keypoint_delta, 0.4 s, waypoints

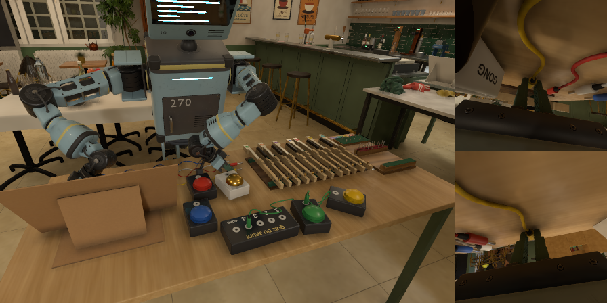R -571 587 710, -67 69 -27, 37 0 -93, 13. L 28 587 943, 68 68 27, -37 0 93, 12. Base. Camera 602, 1 47 89, 100 -2 0

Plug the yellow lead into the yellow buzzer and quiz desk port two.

R503459501506501488497501512 L503459500502501490494501513 B500500500
